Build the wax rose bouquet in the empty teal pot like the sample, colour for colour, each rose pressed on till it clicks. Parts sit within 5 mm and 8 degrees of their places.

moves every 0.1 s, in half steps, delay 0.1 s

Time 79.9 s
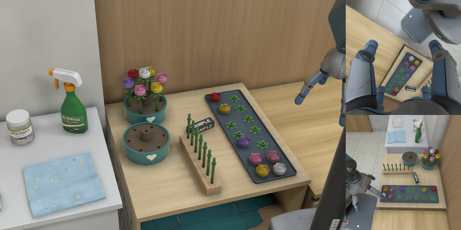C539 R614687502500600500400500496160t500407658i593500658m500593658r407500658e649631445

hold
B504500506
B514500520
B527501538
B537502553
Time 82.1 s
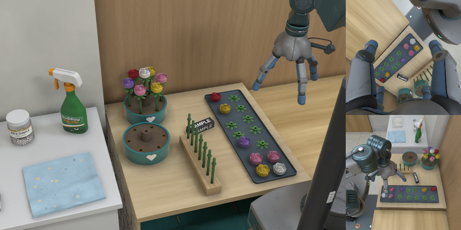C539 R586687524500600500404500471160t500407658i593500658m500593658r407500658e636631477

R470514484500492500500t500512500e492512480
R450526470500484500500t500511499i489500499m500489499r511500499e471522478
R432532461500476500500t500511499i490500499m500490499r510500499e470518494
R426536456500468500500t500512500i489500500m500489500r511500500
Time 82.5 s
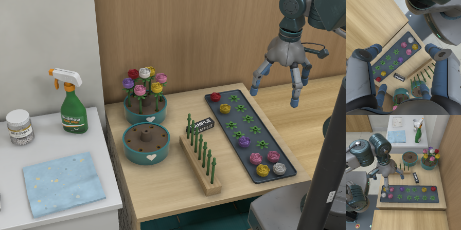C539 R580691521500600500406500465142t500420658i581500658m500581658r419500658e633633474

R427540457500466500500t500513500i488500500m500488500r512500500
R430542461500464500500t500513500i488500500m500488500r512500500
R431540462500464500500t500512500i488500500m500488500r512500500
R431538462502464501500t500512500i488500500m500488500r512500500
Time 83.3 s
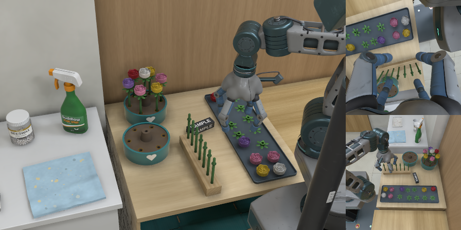C539 R551707505500600500433500426086t500450657i555500658m500555658r445500658e617632484

R426550459499468502500t500512500i488500500m500488500r512500500
R441546466499476502500t500512500i488500500m500488500r512500500
R460536477501488503500t500512500i488500500m500488500r512500500
R481522489t500512500i488500500m500487500r512500500
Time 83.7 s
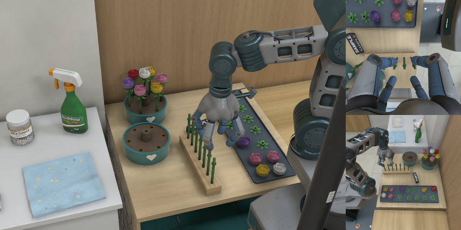C539 R534718495501600500455500411052t500468657i538500658m500538658r462500658e602631486

R492508497499500502500i487500500m500487500r513500500
Rt500505500i488500500m500488500r512500500
Rt500503499i496500498m500496498r504500498
Rt500501500i498500500m500498500r502500500
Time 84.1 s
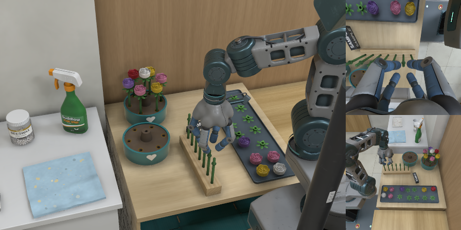C539 R532721494500600500456500410025t500479658i524500658m500523658r476500658e599631486

Rt500502499i496500499m500496499r504500499
Rt500505498i490500497m500490497r510500497
Rt500501500i499500500m500499500r501500500
Rt500501500i499500500m500499500r501500500
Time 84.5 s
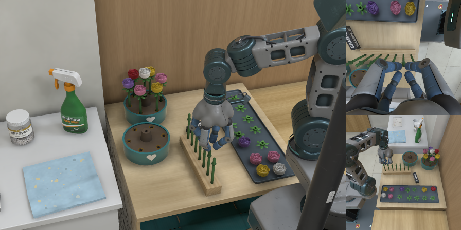C539 R532721494500600500456500410014t500483656i516500656m500516656r484500656e599631486

Rt500498502i503500502m500503502r497500502
Rt500498501i501500501r499500501
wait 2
R501514498
R499528497
R498534499
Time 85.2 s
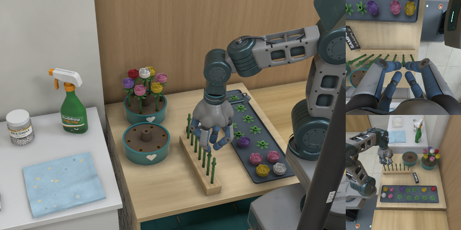C539 R532722494500600500456500410019t500481658i519500657m500519658r481500657e598631486

R500534500
R500526500
R500516500
R500506500
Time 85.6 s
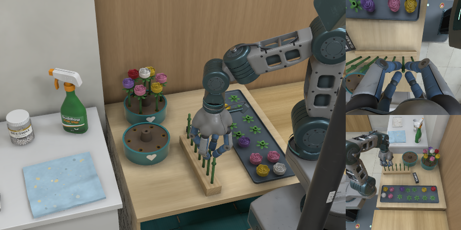C539 R532729493500600500456500410019t500481658i519500657m500519658r481500657e595631487

hold
hold
R500500500t500505500i496500500m500495500r504500500
hold
